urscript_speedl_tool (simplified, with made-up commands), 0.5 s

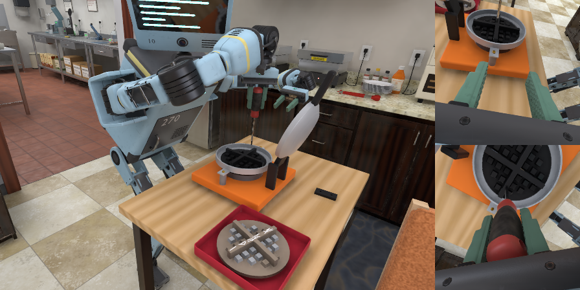R 140 248 860, 0 100 0, -99 -1 -10, 32. L 285 311 1066, -63 38 -68, -74 0 68, 49. Base. Camera 520, 2 42 91, 100 -5 0

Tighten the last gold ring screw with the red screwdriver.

right: speedl(in_tool([-0.083, -0.092, 0.005, 0.01, -0.01, -2.14]), a=5)
right: rq_move(254)
left: speedl(in_tool([0.000, 0.000, 0.000, 0.00, 0.00, 0.00]), a=5)
left: rq_move(142)
set_base([0.000, 0.000, 0.000])
